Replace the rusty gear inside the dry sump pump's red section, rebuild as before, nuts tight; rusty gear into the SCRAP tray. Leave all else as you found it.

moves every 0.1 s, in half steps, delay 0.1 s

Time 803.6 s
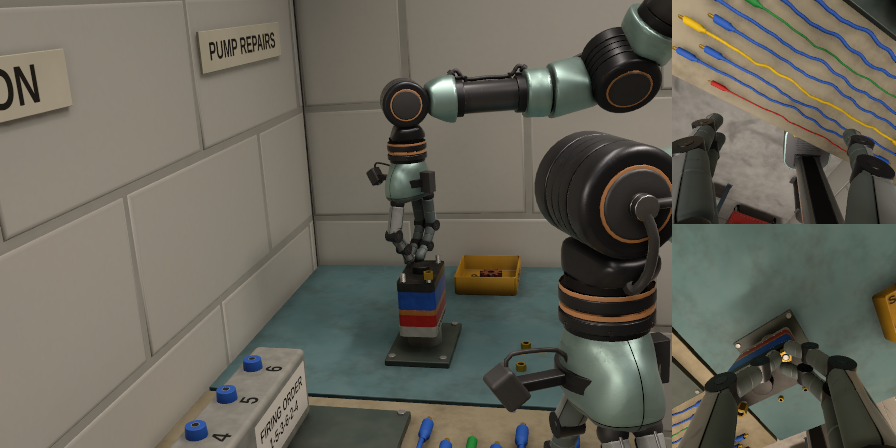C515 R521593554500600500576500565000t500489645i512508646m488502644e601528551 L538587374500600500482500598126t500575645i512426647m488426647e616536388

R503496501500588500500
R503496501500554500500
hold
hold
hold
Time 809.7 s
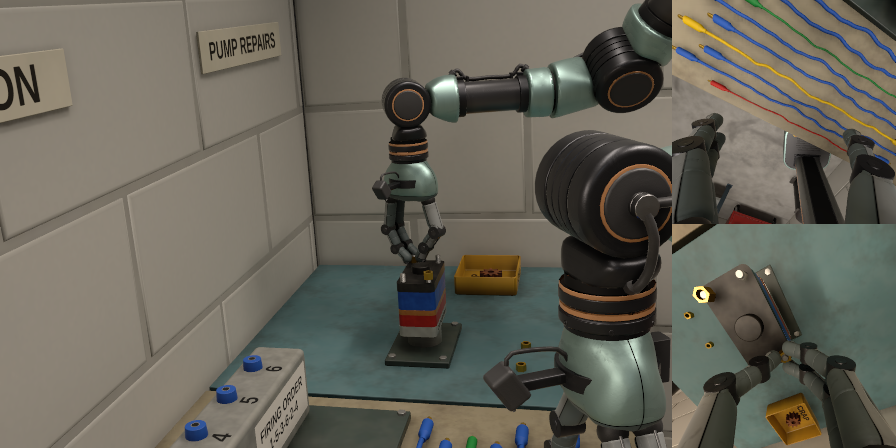C515 R521593554500600500429500570001t500488645i512506645m488506646e601528551 L538587374500600500482500598126t500575645i512426647m488426647e616536388

R499496498500612500500
R500496500500612500500
R500496500502614499500
R500496500503614501500
R502496499501612502500
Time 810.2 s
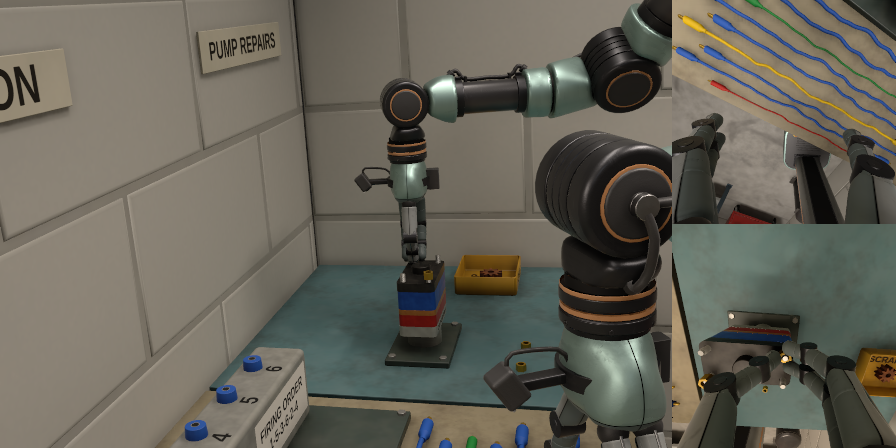C515 R521593554501600500525500597000t500489644i512506645m488506646e600528551 L538587374500600500482500598126t500575645i512426647m488426647e616536388

R503496501500612500500
R503496501500612500500
R502496499502602499500
R502496499500586500500
R502496499500550500500
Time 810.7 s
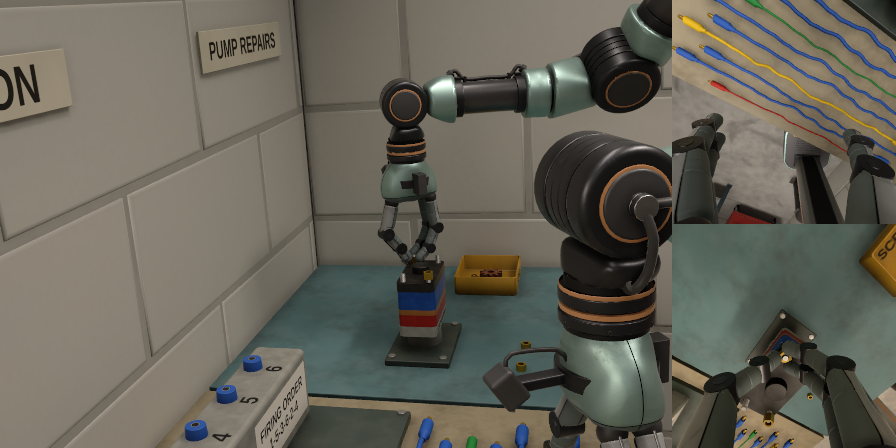C515 R521593554500600500594500533000t500489644i512506645m488506646e600528551 L538587374500600500482500598126t500575645i512426647m488426647e616536388

hold
Rt500510496m500489495
R504496498501500502500
hold
hold
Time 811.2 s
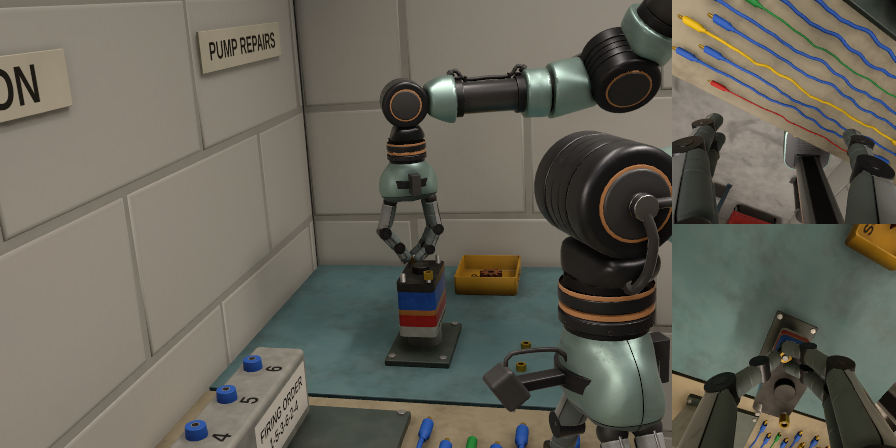C515 R521593554500600500598500519001t500488645i512506645m488506646e601528551 L538587374500600500482500598126t500575645i512426647m488426647e616536388

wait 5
R504494498t500505498i500497499m500495498
R504494498500498500500t500501500i500499500m500499500
Rt500499500i500502500m500501500
R504494498500498500500t500498500i500503500m500503500
R504492498500498500500t500497499i500504499m500504499
R503490497500498500500t500495499i500508500m500508499
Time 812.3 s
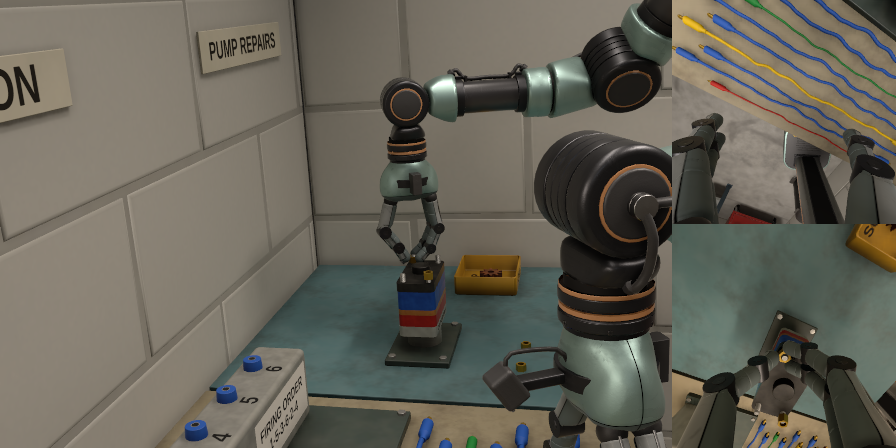C515 R521593554500600500598500520005t500486646i512508646m488508647e601528551 L538587374500600500482500598126t500575645i512426647m488426647e616536388

Rt500496500i500509501m500508500
R502496499t500498501i500506501
Ri500503501
hold
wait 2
R504498498500488500500t500503499i500499500
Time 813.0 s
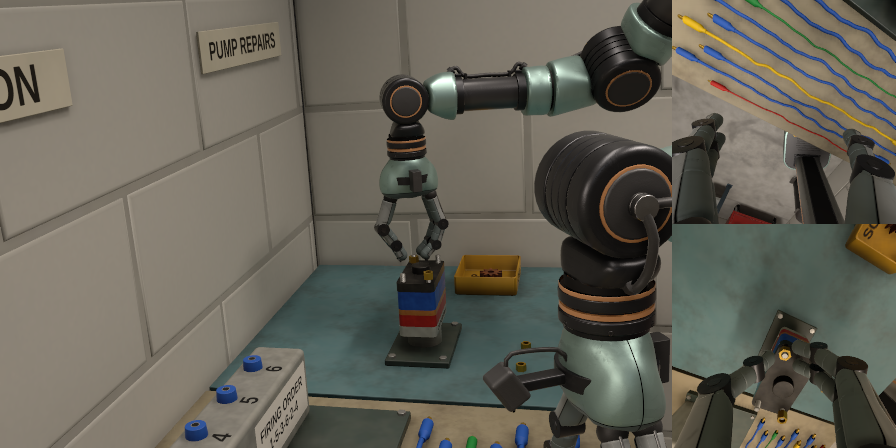C515 R521592554500600500598500521018t500482646i512517647m488517646e601528551 L538587374500600500482500598126t500575645i512426647m488426647e616536388

R504498498500474500500t500506498i500496499m500497499
R502498499500454500500t500501500i500499500m500499501
R502496499500436500500
R503496497501426502500
R504496498501422502500
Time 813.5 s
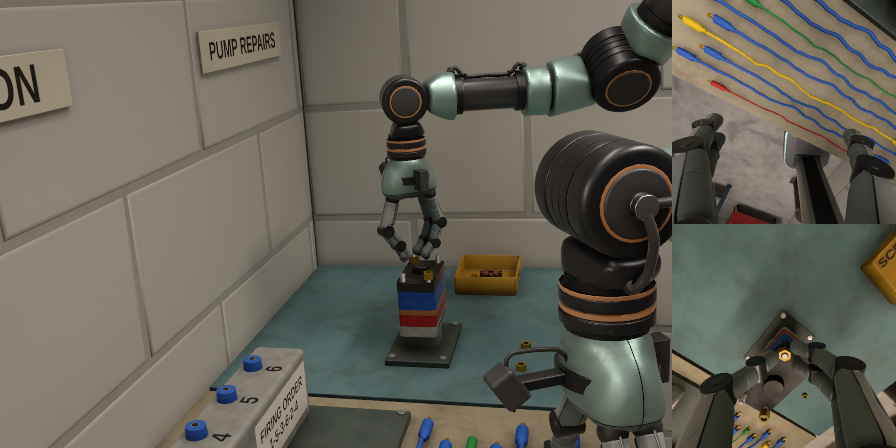C515 R521592554500600500586500552014t500484645i512515646m488516647e601528551 L538587374500600500482500598126t500575645i512426647m488426647e616536388

R504498498500422500500
R504498498500424500500
R502498499500430500500
R502498499500440500500
R502500499500462500500
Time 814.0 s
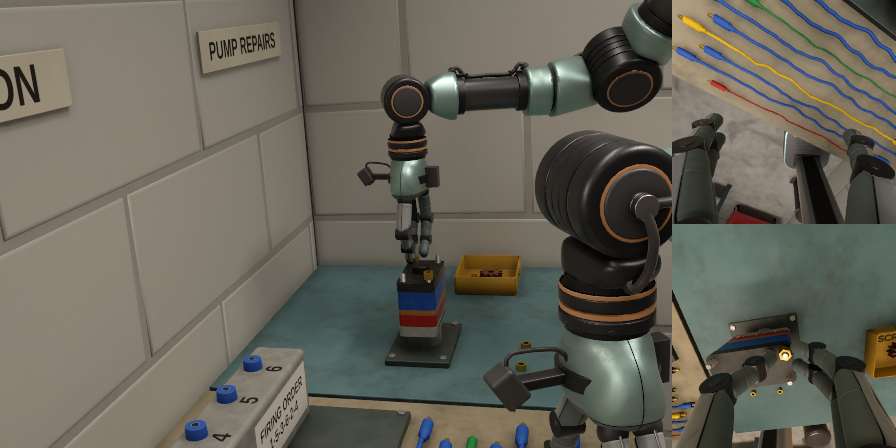C515 R521592554500600500531500595015t500484645i512515646m488516647e601528551 L538587374500600500482500598126t500575645i512426647m488426647e616536388

R504504498500480500500
hold
hold
hold
R502498499500494500500t500505500i500495500m500494499
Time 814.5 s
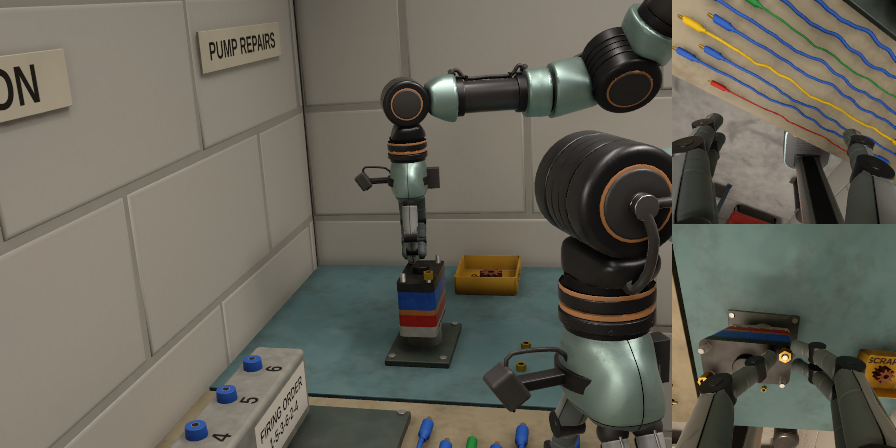C515 R521593554500600500513500599015t500484645i512515646m488516647e601528551 L538587374500600500482500598126t500575645i512426647m488426647e616536388

R502498499500488500500
Rt500505500i500495500m500494500
Rt500500499i500495500m500495500
R502496499500502500500i500495500m500495500
R502498499500508500500t500499500i500495500m500494500
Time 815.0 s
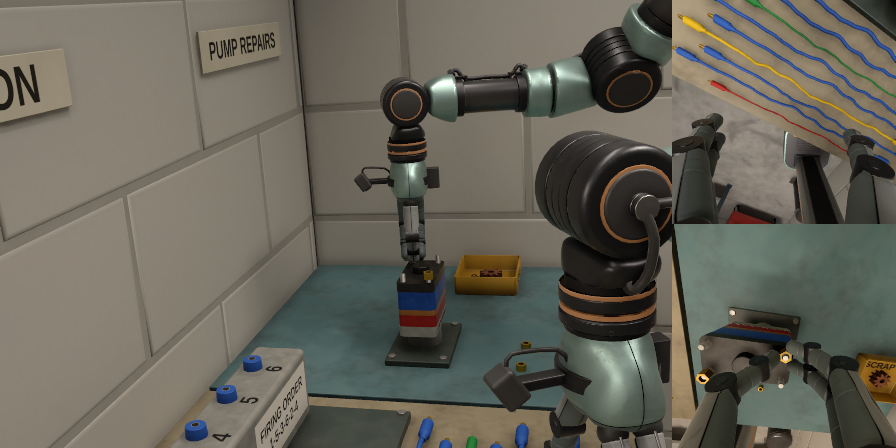C515 R521593554500600500508500600006t500487646i512510647m488510647e601528551 L538587374500600500482500598126t500575645i512426647m488426647e616536388

R502498499501530502500t500503499i500498499m500498499
R503498497501556502500t500508498i500496498m500496498
R503498497500576500500t500512495i500494496m500493496
R502496499500586500500t500510496i500495497
R503496501500582500500t500508497i500496498
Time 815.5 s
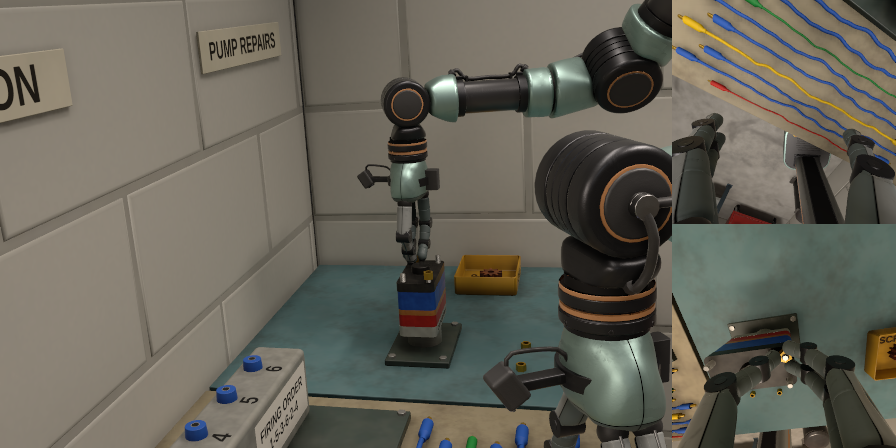C515 R521593554500600500544500590002t500488645i512507646m488508647e601528551 L538587374500600500482500598126t500575645i512426647m488426647e616536388

R504498500500568500500m500491496
R504500498500540500500i500500501m500490495
Rt500505498i500501501m500495498
Rt500502499i500503501m500499500
hold
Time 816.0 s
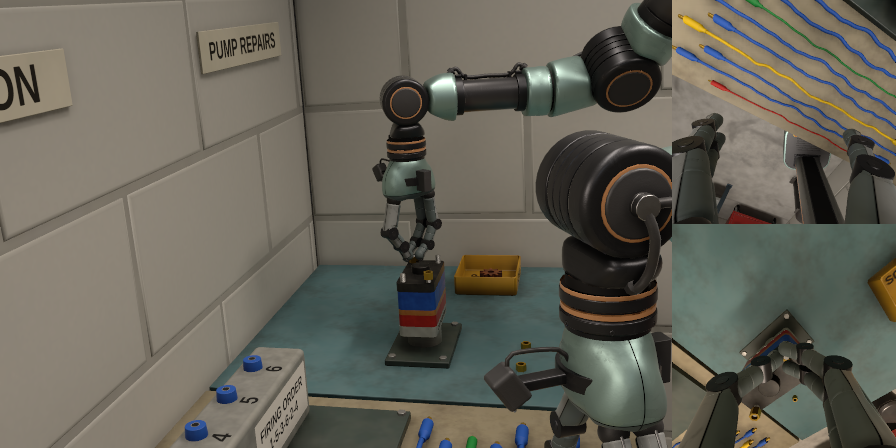C515 R521592554500600500581500558000t500491644i512502644m488505645e601528551 L538587374500600500482500598126t500575645i512426647m488426647e616536388

hold
R506502499t500499500i500505502m500502501
R506502499500498500500t500495500i500510502m500507501
R506502499500496500500t500493501i500514502m500511501
R506500499t500493501i500515503m500512502
R506498499499496498500t500496501i500514503m500511502
R502492499i500506502m500504501
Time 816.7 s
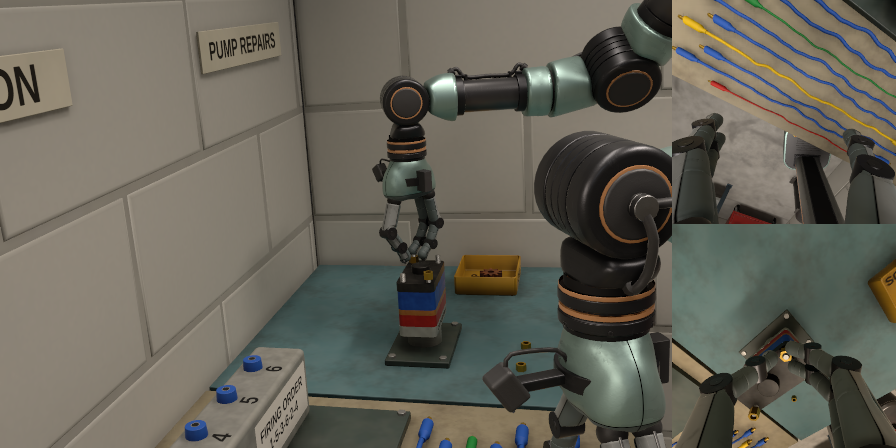C515 R521592554500600500581500559013t500484645i512513645m488514646e601528551 L538587374500600500482500598126t500575645i512426647m488426647e616536388

Ri500501500
Rm500499500
Ri500498500
Ri500499500
R504494498
R504484498t500501500i500499500m500499500
